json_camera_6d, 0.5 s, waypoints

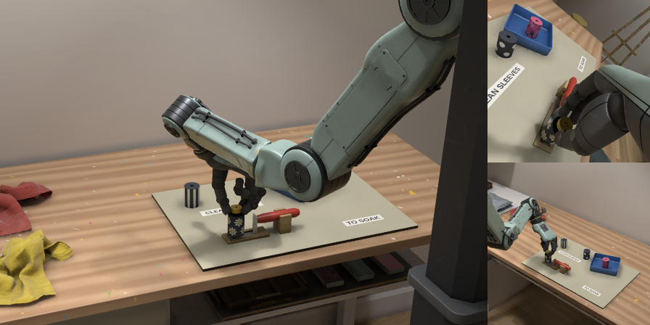R -17 94 1784, -3 91 42, 94 -12 32, 21, tips 20 35 150, 31 75 151, 8 75 150, -14 52 67. Base. Camera 933, 2 -91 -42
{"arm": {"position": [-0.017, 0.094, 1.784], "rotation": [-0.338, -0.404, 0.850, 0.941, -0.121, 0.317], "gripper": 0.021, "thumb": [0.020, 0.035, 0.150], "index": [0.031, 0.075, 0.151], "middle": [0.008, 0.075, 0.150], "ring": [-0.014, 0.052, 0.067]}, "base": [0.000, 0.000, 0.000]}

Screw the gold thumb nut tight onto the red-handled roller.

{"arm": {"position": [-0.016, 0.094, 1.784], "rotation": [-0.878, -0.221, 0.424, 0.478, -0.358, 0.803], "gripper": 0.030, "thumb": [0.020, 0.032, 0.149], "index": [0.031, 0.080, 0.150], "middle": [0.008, 0.081, 0.150], "ring": [-0.013, 0.050, 0.077]}, "base": [0.000, 0.000, 0.000]}
